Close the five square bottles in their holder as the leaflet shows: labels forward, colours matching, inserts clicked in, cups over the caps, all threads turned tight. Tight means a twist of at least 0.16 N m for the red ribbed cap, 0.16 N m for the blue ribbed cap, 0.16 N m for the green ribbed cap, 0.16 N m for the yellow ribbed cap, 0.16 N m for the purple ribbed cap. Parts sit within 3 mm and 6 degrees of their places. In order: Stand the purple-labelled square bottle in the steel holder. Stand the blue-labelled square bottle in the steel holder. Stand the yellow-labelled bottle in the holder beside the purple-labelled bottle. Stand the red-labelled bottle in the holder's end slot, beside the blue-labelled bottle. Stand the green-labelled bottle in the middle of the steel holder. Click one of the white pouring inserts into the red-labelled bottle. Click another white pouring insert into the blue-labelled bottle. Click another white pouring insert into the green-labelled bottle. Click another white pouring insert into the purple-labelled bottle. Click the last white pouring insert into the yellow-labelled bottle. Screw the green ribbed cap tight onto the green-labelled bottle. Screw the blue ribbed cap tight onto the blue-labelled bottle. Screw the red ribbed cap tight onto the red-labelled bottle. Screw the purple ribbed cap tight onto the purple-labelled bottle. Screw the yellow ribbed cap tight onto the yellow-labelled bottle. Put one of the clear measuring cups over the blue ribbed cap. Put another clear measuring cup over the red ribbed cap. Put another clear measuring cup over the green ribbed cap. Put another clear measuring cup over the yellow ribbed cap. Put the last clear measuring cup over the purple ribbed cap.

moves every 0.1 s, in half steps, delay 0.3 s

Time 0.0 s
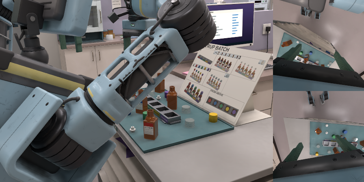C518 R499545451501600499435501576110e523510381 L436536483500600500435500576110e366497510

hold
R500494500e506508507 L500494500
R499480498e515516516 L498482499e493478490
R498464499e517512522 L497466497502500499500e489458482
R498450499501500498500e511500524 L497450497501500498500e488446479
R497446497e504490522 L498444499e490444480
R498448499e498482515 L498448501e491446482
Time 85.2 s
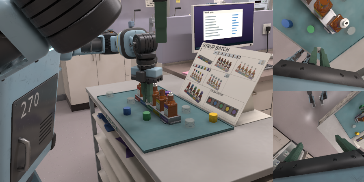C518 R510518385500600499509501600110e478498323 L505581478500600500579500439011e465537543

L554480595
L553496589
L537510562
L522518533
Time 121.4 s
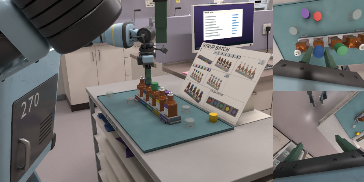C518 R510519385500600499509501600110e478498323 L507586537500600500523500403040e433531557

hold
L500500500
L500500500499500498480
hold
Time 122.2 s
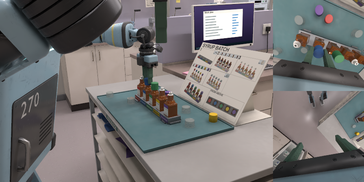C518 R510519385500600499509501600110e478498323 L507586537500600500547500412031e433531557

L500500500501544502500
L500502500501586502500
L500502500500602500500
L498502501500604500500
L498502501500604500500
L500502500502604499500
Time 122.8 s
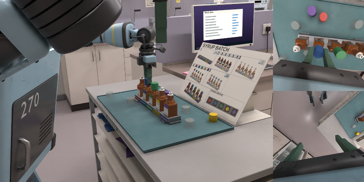C518 R510519385500600499509501600110e478498323 L508586536500600500508500400031e433531557

L500502500502604499500
L501502502502604499500
L501502502502604499500
L501502502502604499500
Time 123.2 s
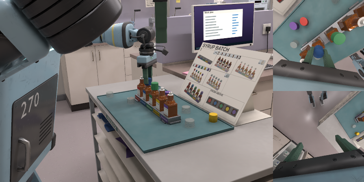C518 R510519385500600499509500600110e478498323 L507586536500600500436500423031e433531557

L501502502502604499500
L501502502502604499500
L501502502502604499500
L501502502502604499500
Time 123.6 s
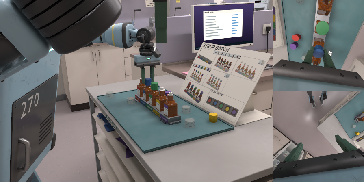C518 R510519385500600499509500600110e478498323 L507586536500600499401500489031e433531557

L501502502502604499500
L501502502501604498500
L501502502501604498500
L502502501501600498500
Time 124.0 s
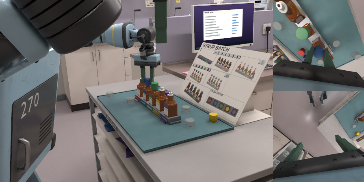C518 R510519385500600499509500600110e478498323 L507587536499600500421500562031e433532557

L502502499502580499500
L502502499500554500510
L502502499499528498500
hold
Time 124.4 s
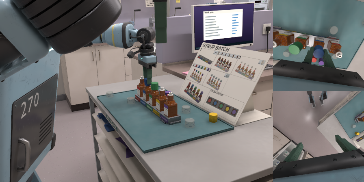C518 R510518385500600499509500600110e478498323 L507587537500600500484500599031e433532557

hold
L500498500500492500500
L500498500500456500500
L500500500500418500500
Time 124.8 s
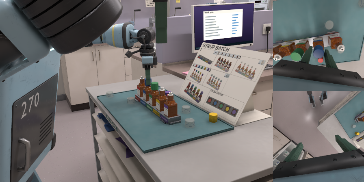C518 R510519385500600499509501600110e478498323 L507587537500600500502500600041e433531557

L500500500500400500500
L500500500500396500500
L500500500498396501500
L500500500498396501500
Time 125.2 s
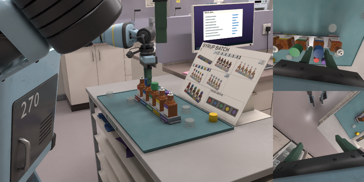C518 R510519385500600499509501600110e478498323 L507587537500600500462500592041e433531557

L500500500500396500500
L500502500500396500500
L500500500500398500500
L500500500500398500500
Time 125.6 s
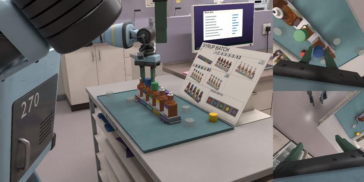C518 R510519385500600499509501600110e478498323 L507587537500600500408500539041e433531557

L500500500500396500500
L500500500500396500500
L500500500500396500500
L500500500499396498500
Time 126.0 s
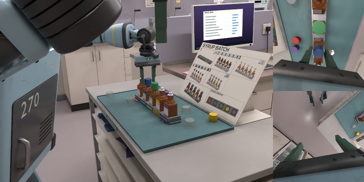C518 R510519385500600499509501600110e478498323 L507587536500600500406500465041e433532557

L500500500499396498500
L500500500498396501500
L500500500498396501500
L500500500500400500500
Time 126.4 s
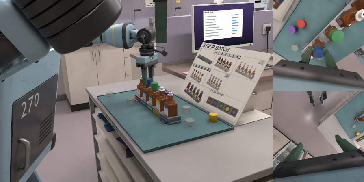C518 R510519385500600499509501600110e478498323 L507587537500600500458500409041e433531557

L500500500500422500500
L500500500500448500500
L500500500500472500500
hold
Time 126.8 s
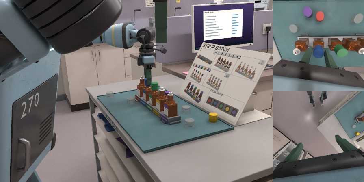C518 R510519385500600499509501600110e478498323 L507587537500600500530500405041e433531557

hold
L500500500500500500480
hold
hold
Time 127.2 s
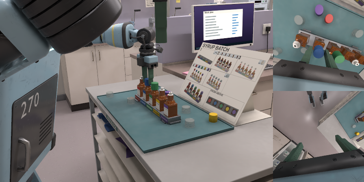C518 R510519385500600499509501600110e478498323 L507587537500600500547500412041e433531557

hold
L500500500500508500500
L500500500500544500500
L500500500500582500500
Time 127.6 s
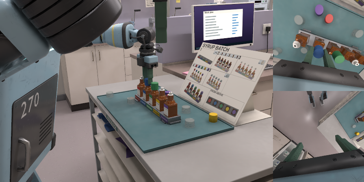C518 R510519385500600499509501600110e478498323 L507587537500600500547500412031e433531557

L500500500500600500500
L500500500500604500500
L500500500500604500500
L500500500500604500500
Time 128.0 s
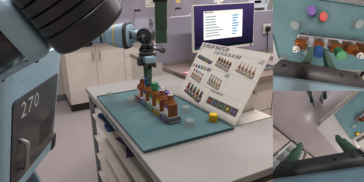C518 R510519385500600499509501600110e478498323 L507587536500600500508500400031e433531557

L500500500502604499500
L500500500502604499500
L501500502500604500500
L501500502500604500500
